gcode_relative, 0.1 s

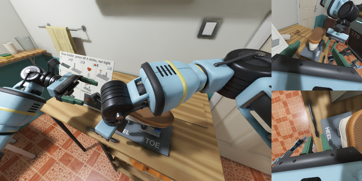R 417 71 105, 17 23 -96, 86 -51 4, 28. L 538 164 205, -22 -94 -26, -97 23 -2, 110. Base. Camera 217 -7 466, 77 -7 -64, -8 -100 0

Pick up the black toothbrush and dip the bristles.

T1 G91 G1 X0.0 Y0.5 Z-4.0
